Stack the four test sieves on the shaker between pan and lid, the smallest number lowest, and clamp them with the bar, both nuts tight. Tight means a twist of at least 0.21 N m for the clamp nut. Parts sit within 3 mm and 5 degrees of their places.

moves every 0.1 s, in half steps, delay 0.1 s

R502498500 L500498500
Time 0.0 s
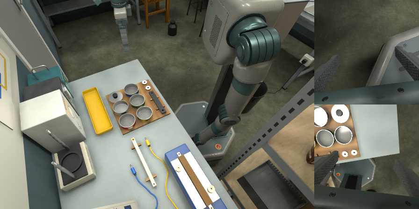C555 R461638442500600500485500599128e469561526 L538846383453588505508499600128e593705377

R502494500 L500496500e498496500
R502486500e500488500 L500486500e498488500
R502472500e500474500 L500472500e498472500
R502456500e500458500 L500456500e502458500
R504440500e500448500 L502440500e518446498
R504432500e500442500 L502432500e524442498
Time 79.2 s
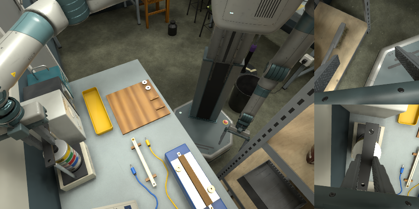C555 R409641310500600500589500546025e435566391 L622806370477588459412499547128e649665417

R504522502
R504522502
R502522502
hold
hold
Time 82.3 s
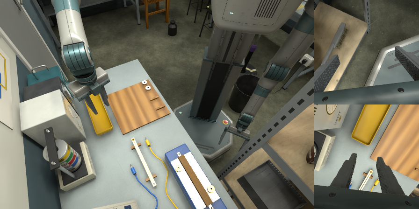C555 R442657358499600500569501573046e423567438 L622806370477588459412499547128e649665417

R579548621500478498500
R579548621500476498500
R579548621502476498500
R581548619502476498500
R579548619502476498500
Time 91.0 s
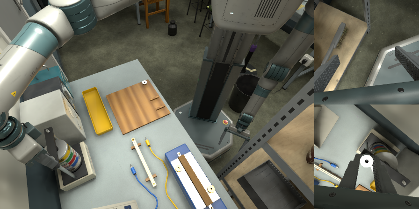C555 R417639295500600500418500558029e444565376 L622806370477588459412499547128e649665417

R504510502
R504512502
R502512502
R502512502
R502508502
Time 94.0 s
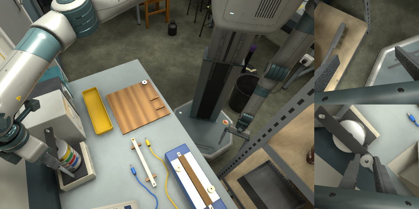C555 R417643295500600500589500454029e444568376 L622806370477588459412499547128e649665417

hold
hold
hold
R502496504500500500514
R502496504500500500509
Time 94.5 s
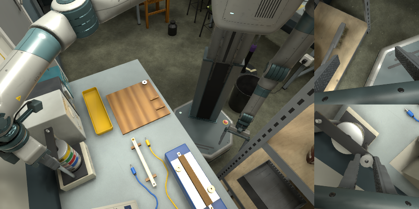C555 R417643295500600500586500448031e444568376 L622806370477588459412499547128e649665417

hold
hold
R506498500500492500500
R504498500500462500500
R504498502500426500500
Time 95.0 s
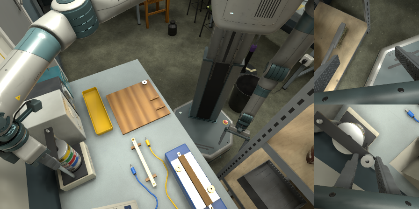C555 R416643295500600500586500450038e444568376 L622806370477588459412499547128e649665417

R502496504500390500500
R502496504500366500500
R502496504500352500500
R504496502500346500500
R504496502500344500500
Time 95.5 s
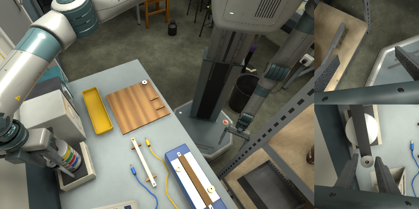C555 R416643296500600500597500524038e444568376 L622806370477588459412499547128e649665417

R504496502500344500500
R504498502500344500500
R502498502500344500500
R502498502500342500500
R502496502500344500500
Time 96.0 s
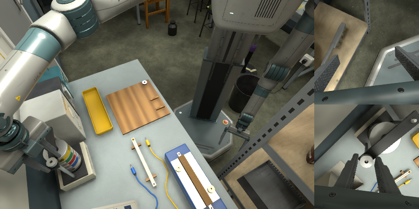C555 R416643295500600500529500596038e444567376 L622806370477588459412499547128e649665417

R504496502500352500500
R504496502500368500500
R504496504500406500500
hold
hold
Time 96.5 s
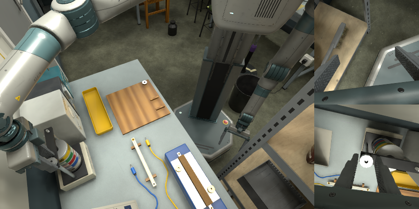C555 R417643295500600500446500584038e444567376 L622806370477588459412499547128e649665417

R502498502500492500478
hold
hold
R502498504500500502500
R502498504500506502500
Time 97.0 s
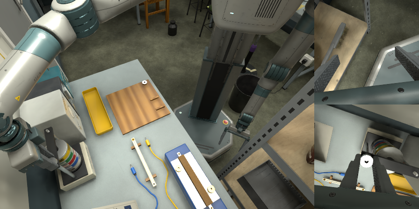C555 R417643295500600500440500580027e444567376 L622806370477588459412499547128e649665417

R502498504500538502500
R502498504500574500500
R502498504500612500500
R502498504500634500500
R502498504500648500500e504496492
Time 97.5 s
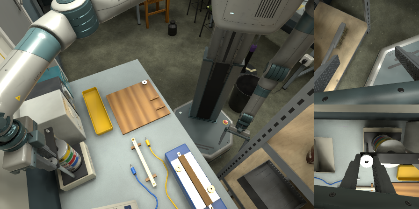C555 R417643295500600500475500597027e444568376 L622806370477588459412499547128e649665417

R502498504500654500500 Le500500498
R502498504500658500500
R502498504500658500500
R502498504500658500500
R502498504500658500500
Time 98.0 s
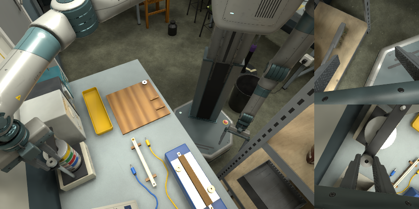C555 R417643295500600500569500572027e444567376 L622806370477588459412499547128e649665417

R502498504500658500500
R502498504500656500500
R502498504500648500500
R502498504500632500500
R502498504500594500500
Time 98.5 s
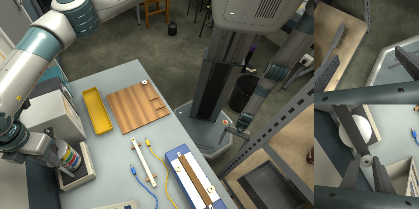C555 R417643295500600500598500479027e444567376 L622806370477588459412499547128e649665417

R502498504500556500500
hold
hold
hold
hold
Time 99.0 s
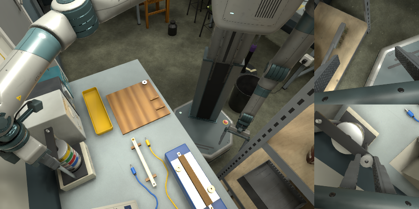C555 R417643295500600500586500448027e444568376 L622806370477588459412499547128e649665417

R502498504500500500515
R502498504500500500511
hold
R504496500
R506494500500494500500
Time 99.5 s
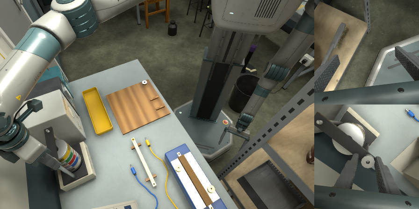C555 R416643296500600500585500448038e444568377 L622806370477588459412499547128e649665417

R506494500500464500500
R504496502500428500500
R502498502500390500500
R502498502500366500500
R502498502500352500500
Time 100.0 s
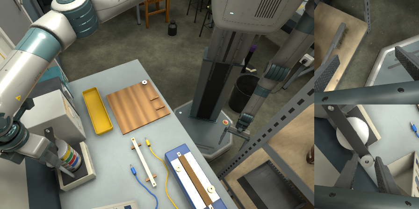C555 R416643296500600500599500484038e444568376 L622806370477588459412499547128e649665417

R504496502500348500500
R504496502500344500500
R502496502500344500500
R502496504500344500500
R502496502500344500500
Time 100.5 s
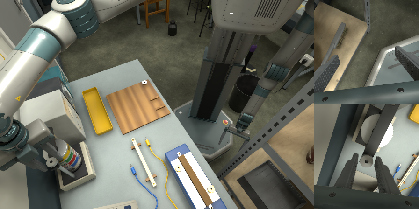C555 R417643295500600500566500575038e444568376 L622806370477588459412499547128e649665417

R502496502500344500500
R504496502500344500500
R504498502500342500500
R504498504500344500500
R502498504500354500500
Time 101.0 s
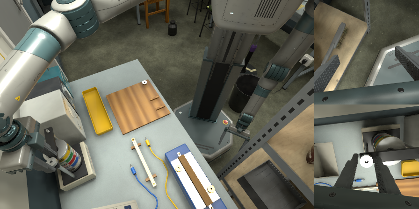C555 R417643295500600500468500595038e444567376 L622806370477588459412499547128e649665417

R502496504500370500500
R502496502498408500500
R504496502
hold
R504498502500492502478
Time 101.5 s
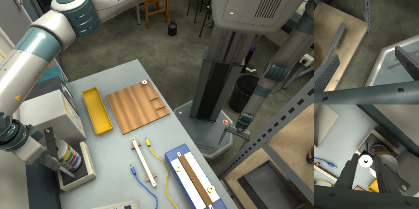C555 R416643296500600500415501553038e444567376 L622806370477588459412499547128e649665417

hold
hold
hold
R502498502500506502500
R502498504500536500500
R502498504500572500500
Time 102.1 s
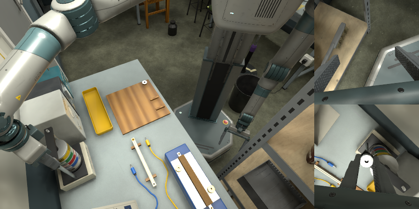C555 R417643295500600500415501553027e444568376 L622806370477588459412499547128e649665417

R502498504500610500500
R502498504502634500500
R502498504502648500500e508494488
R502498504502654500500
R502498504500656500500
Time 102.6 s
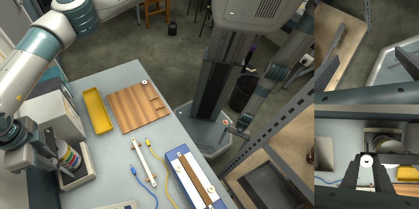C555 R417643295500600500474500597027e444568376 L622806370477588459412499547128e649665417

R502498504500658500500
R500498504500658500500
R500498504502658500500
R502498504500658500500
R502498504500658500500
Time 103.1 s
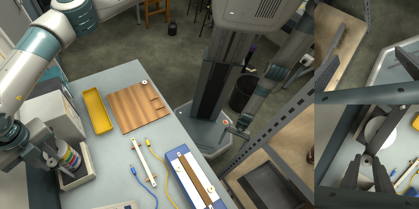C555 R417643295500600500570500571027e444567376 L622806370477588459412499547128e649665417

R502498504500658500500
R502498504500656500500
R502498504500648500500
R502498504500632500500
R502498504500592500500
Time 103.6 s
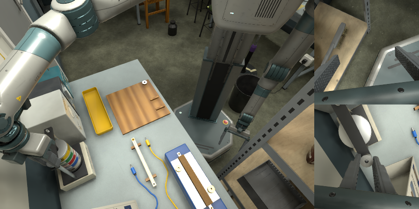C555 R417643295500600500597500478027e444567376 L622806370477588459412499547128e649665417

R502498504500554500500
hold
hold
hold
hold
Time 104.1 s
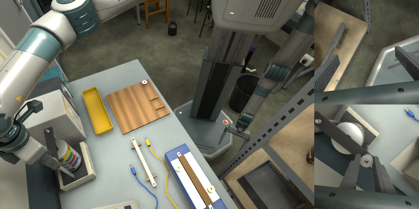C555 R417643295500600500585500448027e444567376 L622806370477588459412499547128e649665417

R502498504500498500515
R502498504500498500511
hold
hold
R504496502500494500500
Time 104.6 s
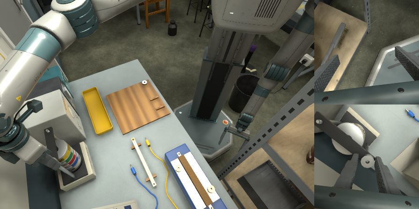C555 R416643296500600500586500448038e444567376 L622806370477588459412499547128e649665417

R504496502500464500500
R504496502500428500500
R502496502500392500500
R502496502500368500500
R502496502500354500500
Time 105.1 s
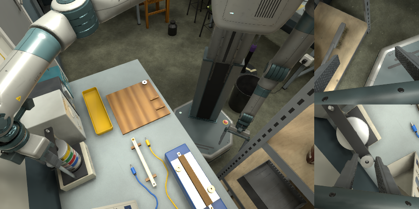C555 R416643296500600500599500484038e444567376 L622806370477588459412499547128e649665417

R504496502500346500500
R504496502500344500500
R504496502500344500500
R502496502500344500500
R504496502500344500500
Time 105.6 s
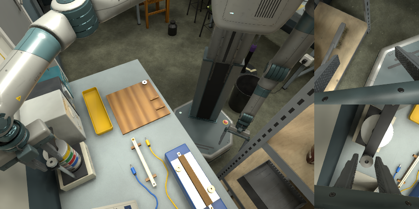C555 R416643295500600500566500575038e444567376 L622806370477588459412499547128e649665417

R504498502500342500500
R504498502500342500500
R504498502500342500500
R502496504500346500500
R502496504500354500500
